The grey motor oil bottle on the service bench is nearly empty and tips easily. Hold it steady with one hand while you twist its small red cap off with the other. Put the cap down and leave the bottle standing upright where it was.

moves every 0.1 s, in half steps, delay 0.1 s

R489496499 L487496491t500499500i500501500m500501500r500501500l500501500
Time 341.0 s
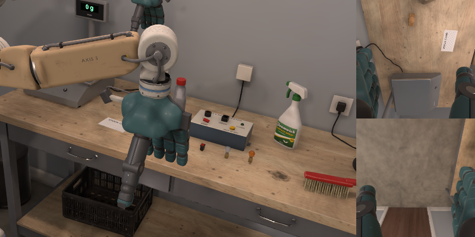C527 R493619421500600500537500593156t500404681i543593684m514593684r486593684l457593684e409567419 L470608665500600501463501407156t500597680i543407683m514407683r486407683l457407683e400545617

L495498484501506498500t500494500i500506500m500506500r500506500l500506500
L509506466501516498500t500488500i500512500m500512500r500512500l500512500
L524512447501526498500t500489500i500512500m500512500r500512500l500512500
L543518428499536497500t500490500i500511500m500511500r500511500l500511500
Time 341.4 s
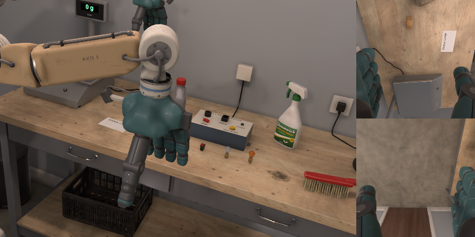C527 R493619421500600500537500593156t500404681i543593684m514593684r486593684l457593684e410566419 L474610661500600501455501411148t500589681i543415684m514415684r486415684l457415684e400546617

L552522419499542497500t500490499i500511500m500511500r500511500l500511500
L556522416499542497500t500490500i500511500m500511500r500511500l500511500
L555522418502540496500t500490500i500511500m500511500r500511500l500511500
L555522418503540495500t500490500i500511500m500511500r500511500l500511500
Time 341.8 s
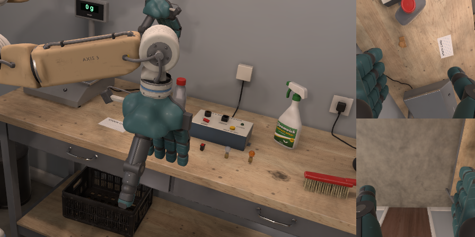C527 R493619421500600500537500593156t500404681i543593684m514593684r486593684l457593684e410566419 L488615644502600500430501429123t500578681i543429684m514429684r486429684l457429684e406556615

L553522417502538496500t500490500i500504500m500504500r500504500l500504500
L553520417502538496500t500491500i500504500m500504500r500504500l500504500
L546518427502532496500t500499500i500501500m500501500r500501500l500501500
L533512445502524496500t500491500i500506500m500506500r500506500l500506500
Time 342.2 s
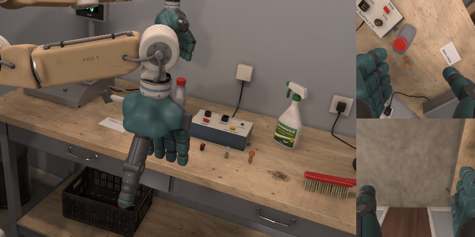C527 R493619421500600500537500593156t500404681i543593684m514593684r486593684l457593684e409566419 L501621626504600501412504453106t500568681i543436684m514436684r486436684l457436684e416567608

L515506467502514496500t500497500i500502500m500502500r500502500l500502500
L499500488
Lt500493500i500504500m500504500r500504500l500504500
Lt500500499i500500499m500500499r500500499l500500499
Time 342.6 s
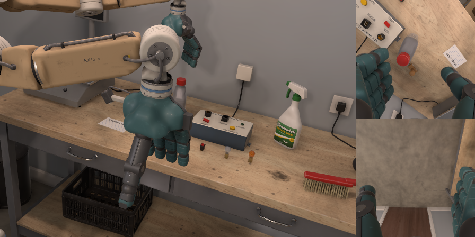C527 R493619421500600500537500593156t500404681i543593684m514593684r486593684l457593684e409567419 L506623620505600502408505461100t500565681i543439684m514439684r486439684l457439684e420571604

L494496499500500500500
L497502501498494499500t500497500i500504500m500504500r500504500l500504500
L503512504497486496500t500491499i500511500m500511500r500511500l500511500
L506524510495474493500t500488500i500513500m500513500r500513500l500513500
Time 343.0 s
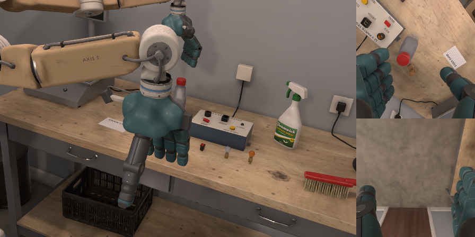C527 R493619421500600500537500593156t500404681i543593684m514593684r486593684l457593684e409566419 L506624621505600501409505458095t500562681i543442683m514442683r486442683l457442683e421571604

L512534515491464491500t500488500i500512500m500512500r500512500l500512500
R484496501 L512540515488456489500t500488500i500512500m500512500r500512500l500512500
L512544511488454489500t500488500i500512500m500512500r500512500l500512500
L511546508489450487500t500488500i500512500m500512500r500512500l500512500
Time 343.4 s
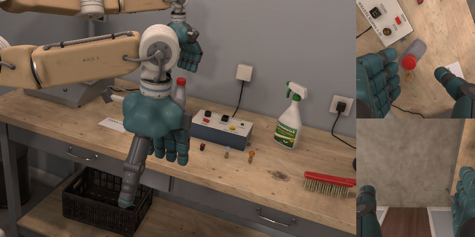C527 R493619421500600500537500593156t500404681i543593684m514593684r486593684l457593684e409567419 L511633624511599496426506433067t500550680i543457683m514457683r486457683l457457683e422573602

L511546506489448487500t500488500i500512500m500512500r500512500l500512500
L505540503491460491500t500488500i500512500m500512500r500512500l500512500
L500530500497482494500t500488500i500512500m500512500r500512500l500512500
L496514498t500488500i500505500m500505500r500505500l500505500
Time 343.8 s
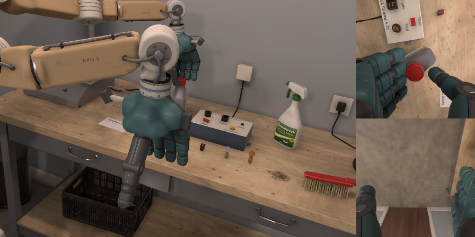C527 R493619421500600500537500593156t500404681i543593684m514593684r486593684l457593684e409567419 L514643626520598493451504413040t500538681i543472683m514472683r486472683l457472683e421578602

L495502497t500488500i500505500m500499500r500499500l500505500
Lt500496498i500502499m500502499r500502499l500502499
Lt500488495i500506498m500507498r500507498l500506498
Lt500479492i500510497m500511497r500512497l500510497
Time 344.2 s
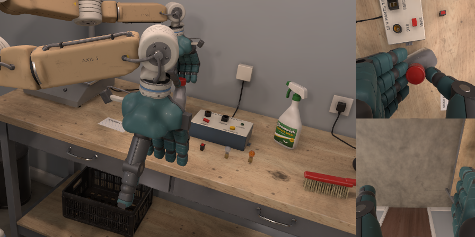C527 R493619421500600500537500593156t500404681i543593684m514593684r486593684l457593684e409567419 L514645626520598494451505413032t500532681i543475684m514475684r486475684l457475684e421579601

L494496499t500477492i500511497m500511497r500511497l500511497
Lt500477492i500511497m500512497r500512497l500511497
hold
hold
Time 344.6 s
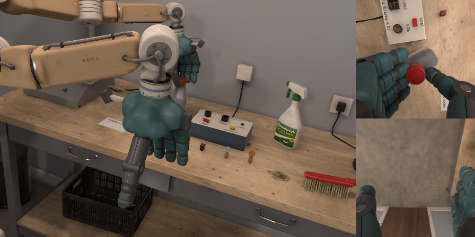C527 R493619421500600500537500593156t500404681i543593684m514593684r486593684l457593684e409567419 L515645626520598494451505413029t500531680i543476683m514476683r486476683l457476683e421579601

hold
hold
R490506497506488494500t500504500i500496500m500496500r500496500l500496500 L490480497
R494518494514474487500t500509500i500490500m500490500r500490500l500490500 L489462494
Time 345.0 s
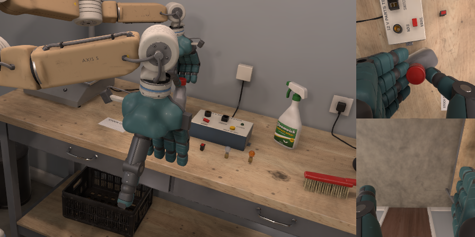C527 R493619421501600500536499593156t500404681i543593684m514593684r486593684l457593684e409567419 L515645626520598494451505413029t500531680i543476683m514476683r486476683l457476683e421579601

R496530491518462478500t500511500i500488500m500488500r500488500l500488500 L483428484501510498500
R497536489520454470500t500510499i500489499m500489499r500489499l500489499 L475400471501524498500
R494538490521452464500t500509499i500489500m500489500r500489500l500489500 L471400444500538500500
R494538490521452461500t500510499i500496500m500496500r500496500l500496500 L475416414499546502500
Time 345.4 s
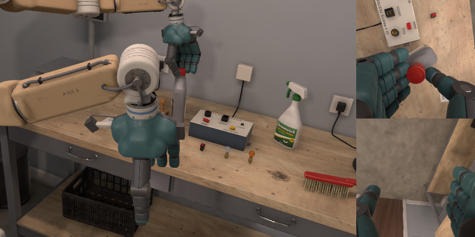C527 R494627420516597516504483598138t500416681i543579684m514579684r486579684l457579684e404585412 L512630621520598492440505420028t500531680i543477683m514477683r486477683l457477683e417574606

R493538492515454458500t500503499i500495500m500495500r500495500l500495500 L492442396499544502500
R493540492513456455500t500504500 L509462385498540499500
R489540494511460454500i500499500m500499500r500499500l500499500 L518480381498532499500
R484538496509464453500t500511502i500497501m500497501r500497501l500497501 L516490380498524499500
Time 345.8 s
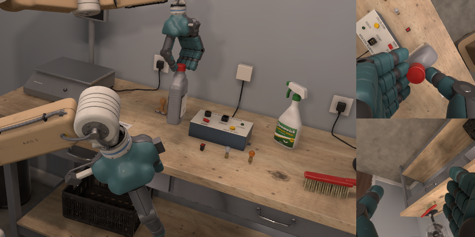C527 R494636418537585536463478590126t500422681i543573684m514573684r486573684l457573684e392605405 L513620598516598487418505443028t500531680i543477683m514477683r486477683l457477683e419572605

R479536498507466449500t500501500i500499500m500499500r500499500l500499500 L510498379498518499500
R477536497506468446500t500507501i500497500m500497500r500497500l500497500 L505504380498514499500
R474536498504474446500t500498499i500500499m500500499r500500499l500500499 L499510382498512499500
R476534499503478447500t500504500i500499500m500499500r500499500l500499500 L496514380498510499500
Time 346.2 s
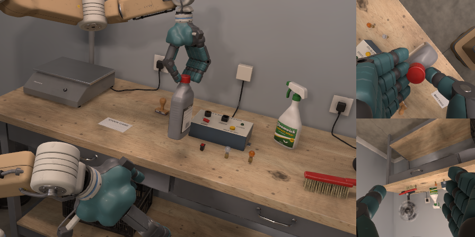C527 R490644418555565552436494576118t500427681i543571684m514571684r486571684l457571684e376621401 L516621571514598485411505454028t500531680i543477683m514477683r486477683l457477683e427581595

R478528499501484455500t500497499i500501500m500501500r500501500l500501500 L491518380497508501500
R483520498499490468500i500501500m500501500r500501500l500501500 L491518380496506500500
R489510499499496484500 L493516381
L495514382496502498500
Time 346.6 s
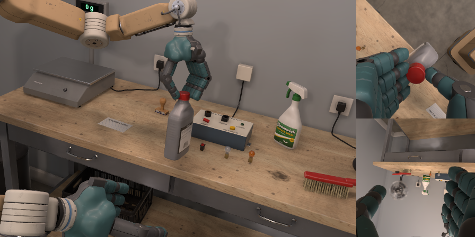C527 R487650418566547558429514569120t500426681i543572684m514572684r486572684l457572684e363630401 L515626544513598483409505459028t500531680i543477683m514477683r486477683l457477683e432592582

L498512379498504499500
L500508380498504499500
L504500378500506500500
L506498377501506498500
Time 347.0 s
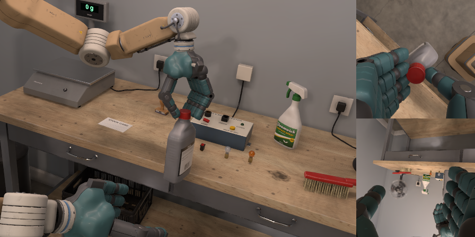C527 R487650418567547558429514569121t500425681i543572684m514572684r486572684l457572684e362631401 L516630517513597482408505461028t500531680i543477683m514477683r486477683l457477683e437600563

L506494377503508499500
L503492379504510500500
R496496500501498498500 L495490377503512499500
L488490378500512500500
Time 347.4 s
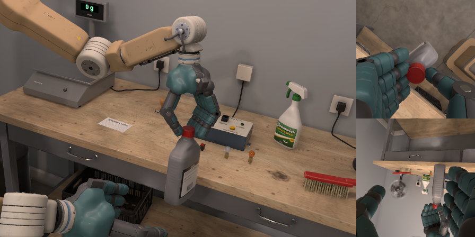C527 R487650418567547558429514569121t500425681i543572684m514572684r486572684l457572684e362631401 L518630490511598484405505468028t500531680i543477683m514477683r486477683l457477683e442600537

R496496500500500500500 L483488382496510500500
R496494503 L478488384489506499500
L470490385478502499500
L468488390470498500500
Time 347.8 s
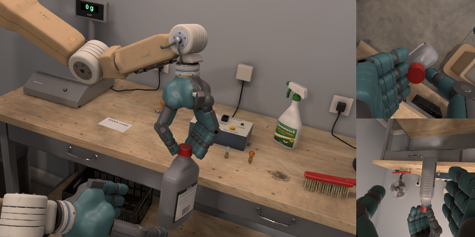C527 R487650418566546559429514569121t500425681i543572684m514572684r486572684l457572684e362631402 L514629463509597479404503474028t500531680i543477683m514477683r486477683l457477683e442597518

L471488417470494502500
L478488448473494504500
L486492479482496504500
hold
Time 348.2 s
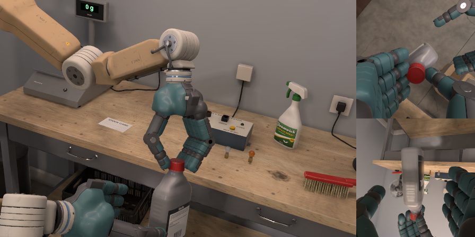C527 R487650418566546559429514569121t500425681i543572684m514572684r486572684l457572684e362631402 L509627445508592461405496471028t500531680i543477683m514477683r486477683l457477683e439600513

hold
L498494504
hold
L496494500
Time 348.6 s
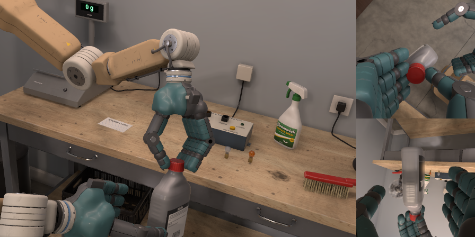C527 R487650418566546559429514569121t500425681i543572684m514572684r486572684l457572684e362631402 L509628446508591459405495470028t500531680i543477683m514477683r486477683l457477683e439600514

R495496502 L493494501
R494494503 L493492501
R494494503 L493492501
hold
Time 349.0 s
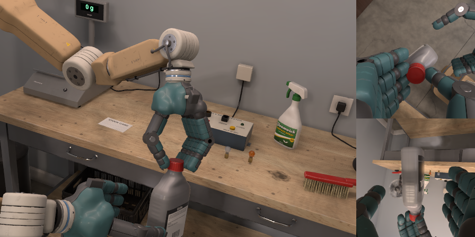C527 R487650418566546559429514569121t500425681i543572684m514572684r486572684l457572684e362631402 L509627446508591459405495470028t500531680i543477683m514477683r486477683l457477683e439601514

hold
R499496502t500500499
R511498510t500506500i500494500m500494500r500494500l500494500
R526502523t500511500i500489500m500489500r500489500l500489500
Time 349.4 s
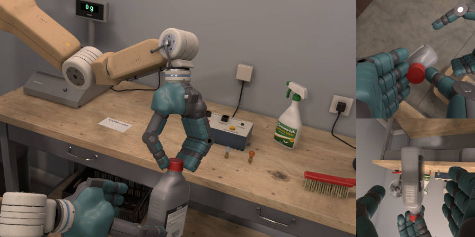C527 R487650418566546559429514569121t500425680i543572684m514572684r486572684l457572684e362631402 L509627446508591459405495470028t500531680i543477683m514477683r486477683l457477683e439601514

R544508537t500512500i500488500m500488500r500488500l500488500
R556510548t500512500i500488500m500488500r500488500l500488500
R560512550t500512500i500488500m500488500r500488500l500488500
R559510547t500512500i500488500m500488500r500488500l500488500
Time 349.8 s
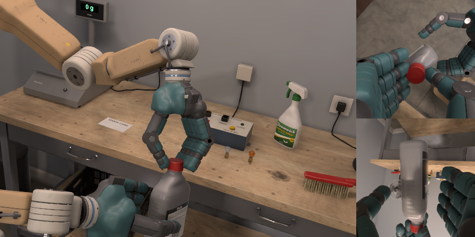C527 R498653427566546559429514569095t500437680i543558684m514558684r486558684l457558684e370627406 L509627446508591459405495470028t500531680i543477683m514477683r486477683l457477683e439601514

R546506538t500512500i500488500m500488500r500488500l500488500
R527502526t500512500i500488500m500488500r500488500l500488500
R511500513t500512500i500488500m500488500r500488500l500501500 Lt500478493m500512496r500512496
R500494504t500512500i500488500m500488500r500488500
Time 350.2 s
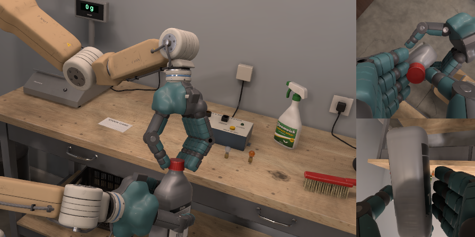C527 R508655434566546559429514569070t500449680i543544684m514544684r486544684l457544684e380619410 L509627446508591459405495470028t500531680i543477683m514477683r486477683l457477683e438601514

Rt500512500i500488500m500488500r500488500
Rt500508500
Rt500508499i500496499m500496499r500496499l500496499
Rt500517496i500492498m500492498r500492498l500492498
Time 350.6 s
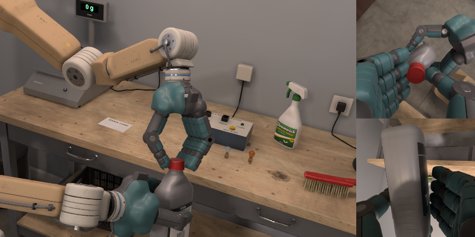C527 R508655435566546559428515568059t500456681i543541684m514541684r486541684l457541684e381619410 L509627446509591459405496470028t500531680i543477683m514477683r486477683l457477683e438601514

Rt500524493i500489497m500489497r500489497l500488497
hold
Rt500524493i500487497m500487497r500487497l500486497
R497494496502502501500t500522494r500487497l500485497
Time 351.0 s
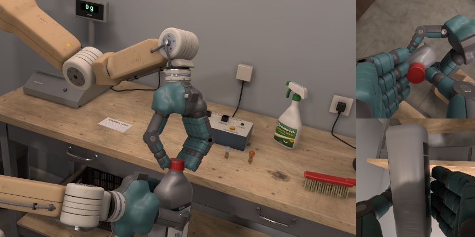C527 R508655435566546559428515568054t500460679i543540684m514540684r486540684l457540684e381619411 L509627446509591459404496471028t500531680i543477683m514477683r486477683l457477683e438601514

hold
Rl500486498
hold
hold
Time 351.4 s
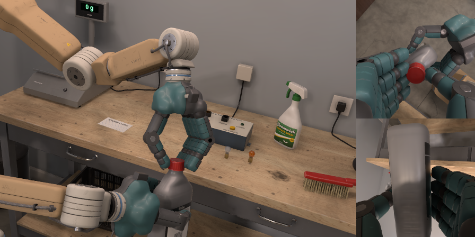C527 R508655435566546560428516567054t500460679i543540683m514540683r486540683l457540683e381619410 L509627445508591459404496471028t500531680i543477683m514477683r486477683l457477683e438601514

hold
hold
L496496500501502503500
L499496497502508501500
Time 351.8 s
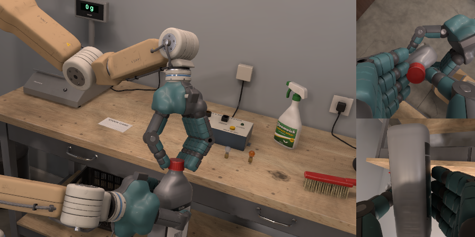C527 R508655435566546560428516567054t500461679i543540683m514540683r486540683l457540683e381619410 L509627445508591459404496471028t500531680i543477683m514477683r486477683l457477683e439601514

L504494493503516499500
L505492491504520500500
L506492494503518499500
L503492495501512498500
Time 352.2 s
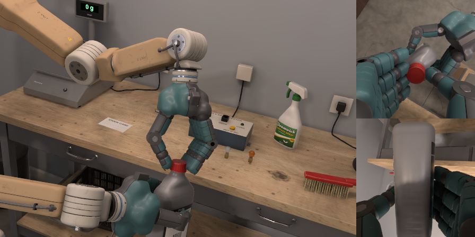C527 R508655434566546559429515568051t500462679i543538683m514538683r486538683l457538683e381619410 L511627444503592461401496484028t500531680i543477683m514477683r486477683l457477683e441595511

L499492497501506498500
hold
hold
hold
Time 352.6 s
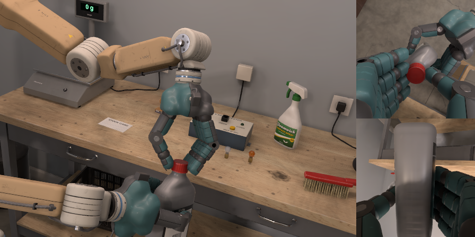C527 R509655434567546558429514569051t500462679i543538683m514538683r486538683l457538683e381619410 L512626443502592461401496487028t500531680i543477683m514477683r486477683l457477683e442592510

R489496503 L495496502t500484495i500507498m500509497r500509497l500507498
L494494503t500494498i500502499m500503499r500503499l500502499
R488494505 L491494504t500501500i500499500m500499500r500499500l500499500
R488494505 L491494504t500501500i500498500m500498500r500498500
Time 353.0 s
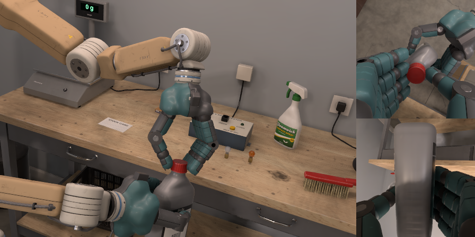C527 R508655434567546558429514569051t500462679i543538683m514538683r486538683l457538683e381619411 L511626444502592461401497487030t500532680i543477683m514477683r486477683l457477683e442593511

R488496505 L491494504t500501500i500498500m500498500r500498500l500498500
R491492504 L491494504501504498500t500501500i500498500m500497500r500498500l500498500
R491492504 L491494504504510497500t500505500i500493500m500493500r500492500l500493500
R491494504 L491494504507520495500t500511500i500488500m500488500r500486500l500488500
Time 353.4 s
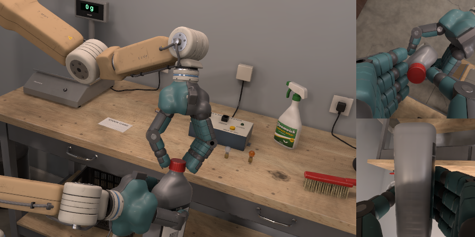C527 R507655435566547559429514569051t500462679i543538683m514538683r486538683l457538683e380620411 L510626444502592462401498489035t500535680i543474684m514474684r486474684l457474684e441594511

R491494504 L490494502511532492500t500512500i500489500m500489500r500489500l500489500
R491492504 L489494499511540492500t500507500
R489492503 L487498500510534494500t500501500
R489494503 L488500501507524495500t500498500
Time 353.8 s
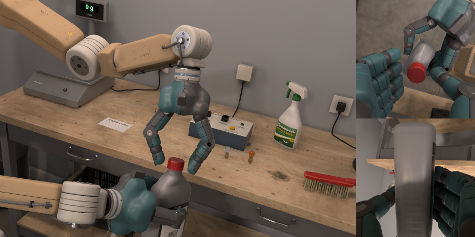C527 R506655436566546559429514569051t500462679i543538683m514538683r486538683l457538683e379621412 L509626445498595468401503514056t500544680i543462684m514462684r486462684l457462684e442590508

R491494504 L490500502504514497500
hold
hold
hold
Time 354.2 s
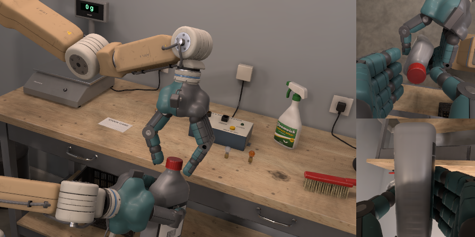C527 R505655437566546559429514569051t500462679i543538683m514538683r486538683l457538683e378622412 L508626445497596471403504523055t500542680i543462684m514462684r486462684l457462684e442589507

Lt500497500i500503500m500503500r500503500l500503500
L493494501t500492500i500509500m500509500r500509500l500509500
Lt500488500i500512500m500512500r500512500l500512500
Rt500520496m500489497r500488497l500488497 Lt500488500i500512500m500512500r500512500l500512500
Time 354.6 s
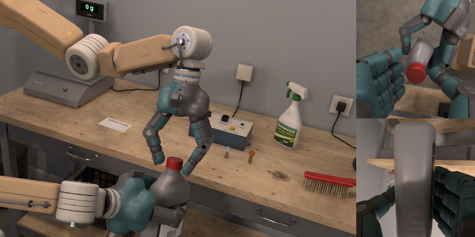C527 R505655437566546559429514569051t500462679i543538683m514538683r486538683l457538683e378622412 L508626445497596471403504523046t500539680i543467684m514467684r486467684l457467684e442589507

Lt500488500i500506500m500506500r500506500l500506500
Lt500499500i500506500m500506500r500506500l500506500
L496496500t500496499i500502499m500502499r500502499l500502499
Lt500487496i500506498m500506498r500506498l500506498
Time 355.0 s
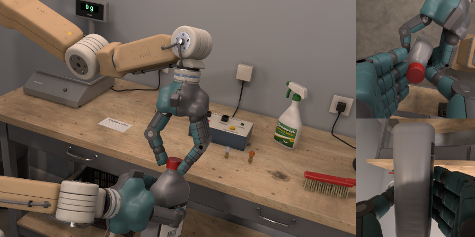C527 R505655437566546559429514569051t500461679i543537683m514537683r486537683l457537683e378622412 L508626445497596471403504523031t500532681i543475684m514475684r486475684l457475684e442589507

Lt500477492i500509497m500509497r500509497l500509497
Lt500475490i500510496m500510496r500510496l500510496
Lt500475490i500511496m500511496r500511496l500511496
Lt500476491
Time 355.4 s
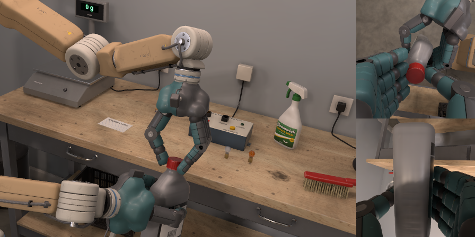C527 R505655437566546559429514569051t500461679i543537683m514537683r486537683l457537683e378622412 L508626445497596471403504523028t500530680i543476683m514476683r486476683l457476683e442589507

Li500511497l500511497
hold
hold
L493494501503484504500
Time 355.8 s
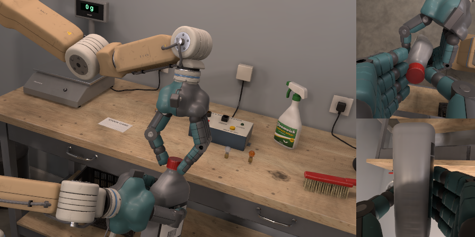C527 R505655437566546559429514569051t500461679i543537683m514537683r486537683l457537683e378622412 L508626445497596471403504523028t500529680i543476683m514476683r486476683l457476683e442589507

L493494501504466509500
Rm500490498r500490498l500489498 L495494502505444516500
L495494502506426523500
L493496501507412526500
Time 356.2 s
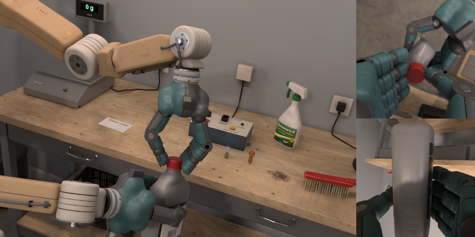C527 R505655437566546560428514568051t500460680i543537683m514537683r486537683l457537683e378622412 L508626445498596473401495491028t500529680i543476683m514476683r486475683l457476683e442589506

L493496501507400529500
L493494501508398532500
L493494501508400532500
L495494502507400529500
